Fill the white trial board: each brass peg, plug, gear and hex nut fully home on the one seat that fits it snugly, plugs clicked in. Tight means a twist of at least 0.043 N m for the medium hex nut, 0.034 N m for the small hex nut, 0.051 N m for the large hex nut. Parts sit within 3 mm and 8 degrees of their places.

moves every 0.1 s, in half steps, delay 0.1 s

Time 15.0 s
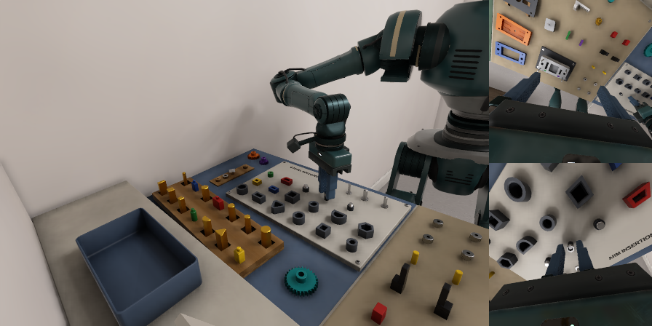C527 R544598396501600498452502588023e530543470 L605539312500600500417500556110e678499320

R500500500500410500500
R500500500500434500500
R500500500500454500483
R500500500500476500500
hold
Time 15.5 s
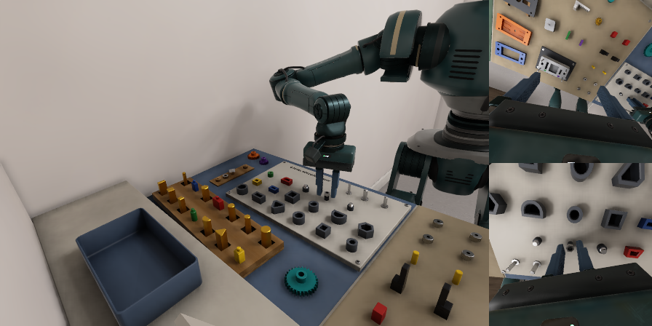C527 R544598396501600499409501541016e529542470 L605539312500600500417500555110e678499320

hold
R499500502500506500500
R499500502500536500500
R499500502500570500500
R499500502501598498500
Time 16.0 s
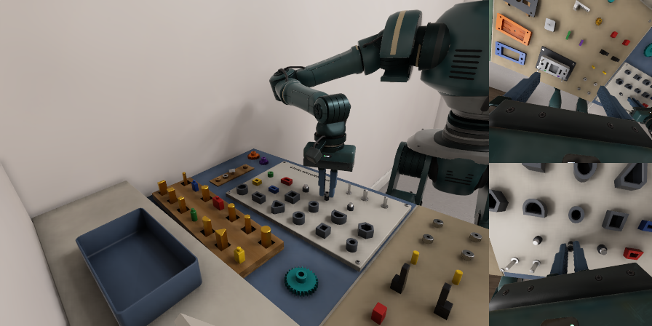C527 R544598395501600498416502554012e530543470 L605539312500600500417500555110e678499320

R500500500501616498500
R500500500501624498500
R500500500501624498500
R500500500501622498500
R500500500498624499500
